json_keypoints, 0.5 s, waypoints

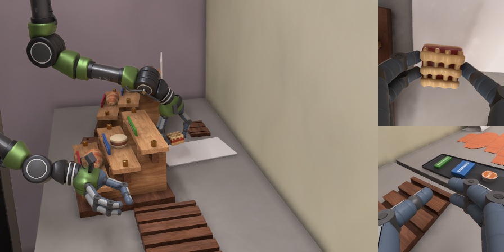R 461 -255 142, 87 -43 -26, -45 -90 0, 21, tips 0 -20 145, 12 18 147, -12 19 147. L 481 299 89, 9 7 -99, 83 55 12, 47, tips 0 33 145, 12 -32 146, -12 -32 146. Base. Camera 800 -1240 753, -16 92 -37, 99 17 0
{"right": {"points": [357.0, -203.7, 172.8, 469.9, -237.1, 142.0, 451.8, -273.5, 141.8], "thumb": [0.0, -19.5, 145.3], "index": [11.5, 18.0, 146.9], "middle": [-11.5, 18.5, 146.6]}, "left": {"points": [469.8, 290.9, 207.9, 508.8, 317.5, 92.6, 453.1, 280.8, 84.9], "thumb": [0.0, 32.6, 145.0], "index": [11.5, -31.5, 146.4], "middle": [-11.5, -31.6, 146.3]}, "base": [0.0, 0.0, 0.000]}

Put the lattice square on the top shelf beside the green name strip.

{"right": {"points": [356.8, -203.7, 172.7, 469.7, -237.3, 142.1, 451.7, -273.3, 141.9], "thumb": [0.0, -19.6, 145.2], "index": [11.5, 18.6, 146.4], "middle": [-11.5, 18.3, 146.6]}, "left": {"points": [464.3, 274.6, 239.1, 541.0, 309.5, 148.1, 489.4, 288.7, 118.4], "thumb": [0.0, 31.4, 145.5], "index": [11.5, -30.2, 145.9], "middle": [-11.5, -30.0, 146.0]}, "base": [0.2, 0.0, 0.000]}
